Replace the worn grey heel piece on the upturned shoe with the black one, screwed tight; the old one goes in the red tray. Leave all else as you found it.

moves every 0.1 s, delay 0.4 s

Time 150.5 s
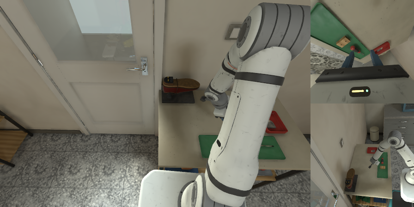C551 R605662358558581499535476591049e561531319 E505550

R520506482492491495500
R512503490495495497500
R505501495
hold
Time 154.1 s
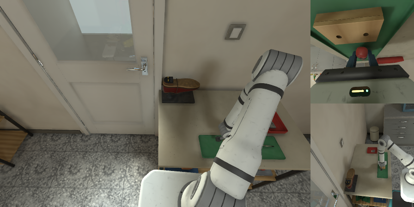C551 R633696340568574499501500600032e590558333 E505550

R499478500501500515500
R500481501501500514500
R501484500500500512500
R502486500500500511500
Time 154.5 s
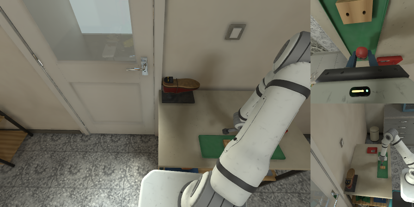C551 R631683339547588498502501600032e588541318 E505550

R502486500500500510500
R503485500501500512500
R503484499501500514500
R504483500501500516500
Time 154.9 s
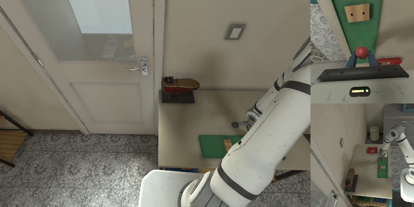C551 R631676339530595499502501600032e588535310 E505550

R507482500500500518500
R510480500501500521500
R512482499501500523500
R515485499501500523500
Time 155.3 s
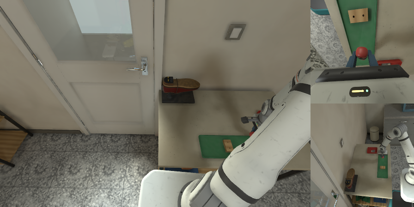C551 R633669339513599499502500600032e590533304 E505550

R516490499501499520500
R515494499501500517500
R514498499500500514500
R513500500500500511500
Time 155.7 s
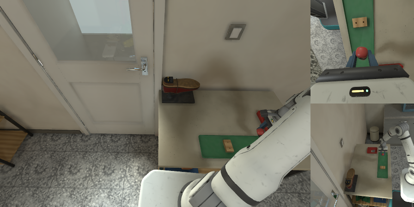C551 R637662339483598500502500600032e598537301 E505550

R513501500500500510500
R513501499501500510500
R512502499501500509500
R511502499500500508500
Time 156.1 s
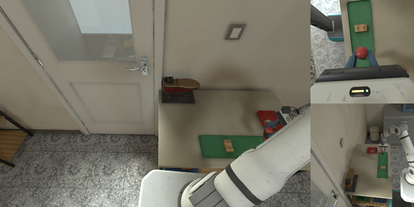C551 R643660339460592500501500600032e608546301 E505550

R507501500500500505500
hold
hold
hold
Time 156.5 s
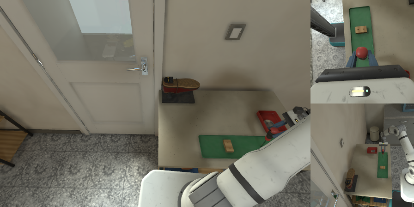C551 R648660338448586501501500600032e616554302 E505550

R501503500500500498507
R503504500500500495500
R506504500499500488500
R507505500499500483507
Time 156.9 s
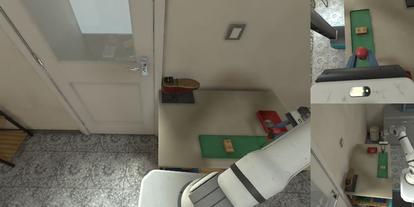C551 R650660338445584501501500600032e617556302 E505550

R509506500499500478500
R510506500499500476500
R510506500499500475500
R510506500499500476500
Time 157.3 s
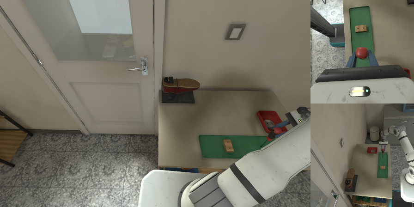C551 R651660339454589501502500600033e614551302 E505550

R508505500500500481500
R506505500500500487500
R503504500500499493500
hold
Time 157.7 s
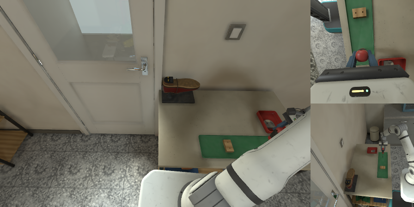C551 R655662338484599500502500600032e605542301 E505550

R500503500500500499500
hold
hold
R500499500500500500490
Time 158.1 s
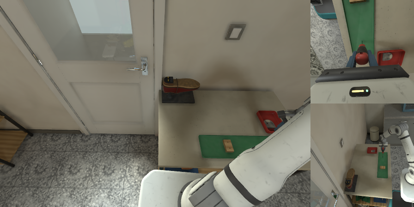C551 R657662338500600500501500600032e602540301 E505550

R499493501
R494482505
R485473510
R471472520
R460475528500499500500
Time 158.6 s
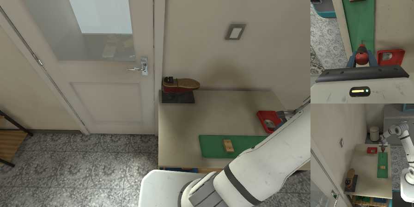C551 R657662338501600500501500600031e601539300 E505550

R454478533500498501500
R453479534
R452479533501499500500
R452479533501499500500
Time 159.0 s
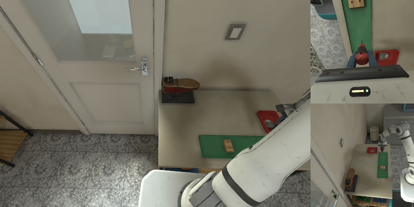C551 R649653344501600500501500600031e591533301 E505550

R452479533
R453480534500498501500
R453481534
R452481534501499500500
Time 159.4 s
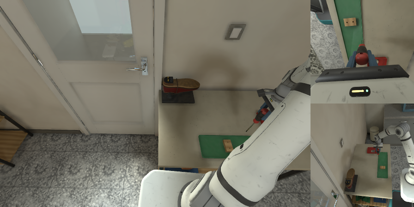C551 R629644357501600501499499600031e579527303 E505550

R452481534501499500500
R452482534
R452483534501498501500
R452483534
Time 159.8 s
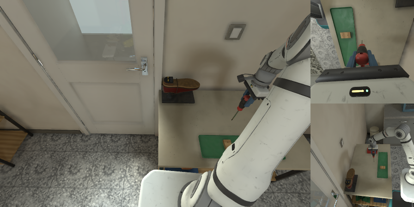C551 R610636371501600500497500600031e569525305 E505550

R452483534
R452484534500499500500
R452485535500498500500
R452485535
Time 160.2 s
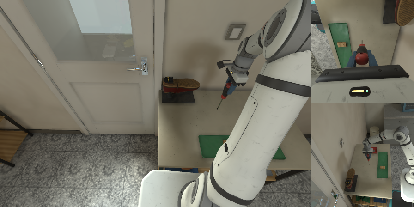C551 R587628387501600502495498600031e560525308 E505550

R452485534501499501500
R451486534501499501500
R451487534501499500500
R451487535501499500500
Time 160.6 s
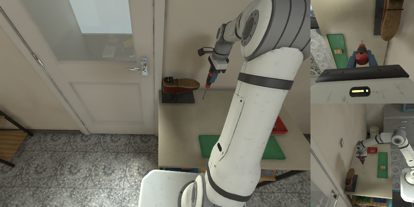C551 R570622399501600502494499600031e553527315 E505550

R451487535501498500500
R452487534
R455489531
R461492527501499500500
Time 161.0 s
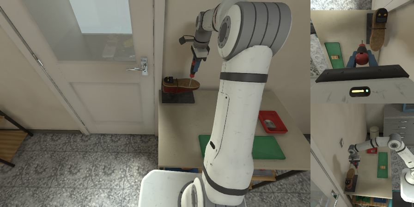C551 R549616413501600502492498600031e545533324 E505550

R473500519
R485507511
R495508504500500501500
R499503501
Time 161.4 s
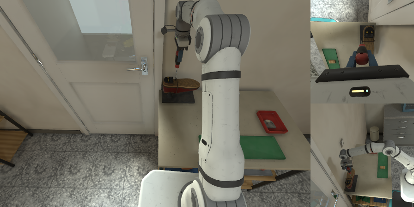C551 R530611426501600503491497600031e537542334 E505550

hold
hold
hold
R501504500
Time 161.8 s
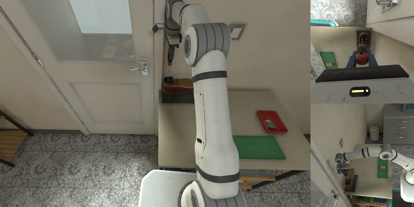C551 R524614430500600503490497599031e535546337 E505550

R501509500
R501509500
R500505500
R500506499
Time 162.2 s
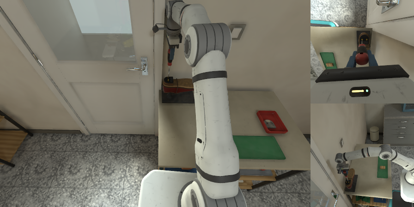C551 R524614430500600503490497599031e535546337 E505550

R500508499500504500500
R500507499500525501500
R500505499500547501500
R500505499500560502500
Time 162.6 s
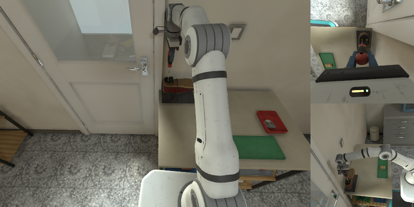C551 R524617430500600503490497599031e535546337 E505550

R499505499500563502500
R499505499500564502500
R499505499500564502500
R499505500499564502500
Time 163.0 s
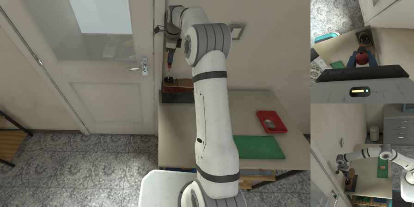C551 R524618430500600504543496590031e535546337 E505550

R499505500499564502500
R498505501499564502500
R498504500500564502500
R499504501500564502500
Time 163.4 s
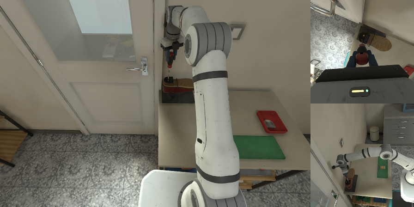C551 R524618430500600504597499523031e535545337 E505550

R499504501500563502500
R499504501500563502500
R499504501500560502500
R500504501500539501500
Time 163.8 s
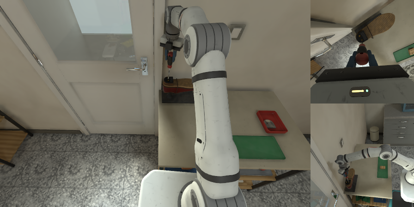C551 R523618430500600504578502438031e535546337 E505550

R500504501499516501500
hold
hold
R500504501500524501500
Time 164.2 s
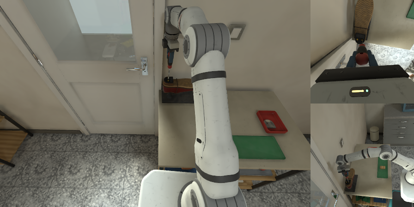C551 R523618430500600504513504401031e534546337 E505550

R500504502500548501500
R500504502500560502500
R500504502500558502500
R500500501500540501500
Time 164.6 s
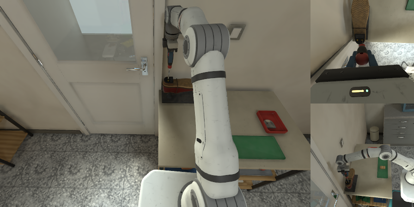C551 R523618430500600504499504400031e535546337 E505550

R500497501500515501500
R500497500500482500500
R500497499500455499500
R499499498500441498500
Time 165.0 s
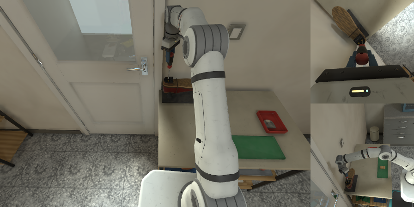C551 R523618431500600503432503427031e534547338 E505550

R499500498500438498500
R500500498500438499500
R501499498500438499500
R501499498500438498500
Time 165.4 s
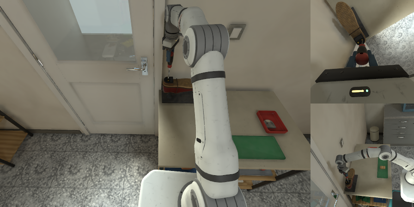C551 R523617431500600503475503403031e534547337 E505550

R501499498500438498500
R502499498500438498500
R502500499499438498500
R502500500500438498500
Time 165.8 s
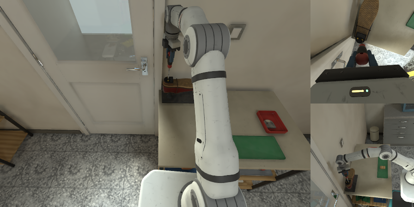C551 R523618430500600504559503419031e535546336 E505550

R501500500500438498500
R502499500500438498500
R502499500500438498500
R502500501500438498500
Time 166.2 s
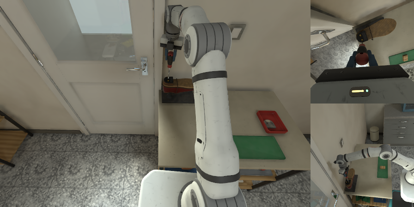C551 R523618430500600503600500494031e535545336 E505550

R501499501500438498500
R500499501500438498500
R500499502500438498500
R500500502500438498500
